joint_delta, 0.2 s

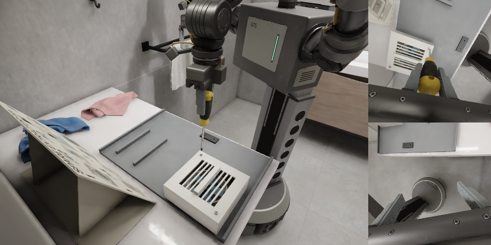R joints 130 46 -88 144 -60 25 -20, 353 -151 274, 14 41 -90, 71 -68 -20, 110. L joints 135 26 -129 100 -70 36 -80, 525 267 240, -1 2 -100, -82 -57 0, 32. Torso joints 703. Base. Camera 758 675 527, -32 -74 -59, -92 39 0

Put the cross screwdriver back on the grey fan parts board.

R499499500500500499500500 L477464530461453534736498
